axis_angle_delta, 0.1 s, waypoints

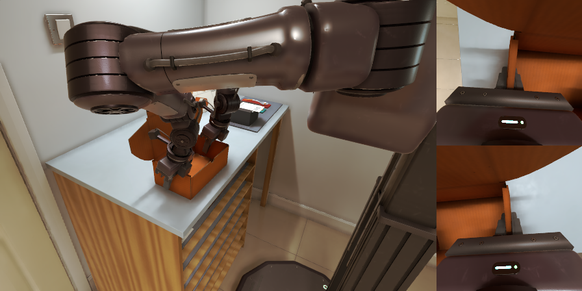R 470 -102 40, 34 -2 -94, -4 -100 0, 9. L 478 112 23, 33 -1 -94, -4 -100 0, 9. Base. Camera 84 568 513, 39 -77 -51, -88 -47 4

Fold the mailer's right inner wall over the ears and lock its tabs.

right position: -0.1 0.1 -2.4; rotation: 0.33 0.94 0.10 0.8; gripper: 0.6
left position: 0.0 0.0 -0.3; rotation: -0.53 -0.77 0.36 0.8; gripper: 0.7
base: 0.0 0.0 0.0
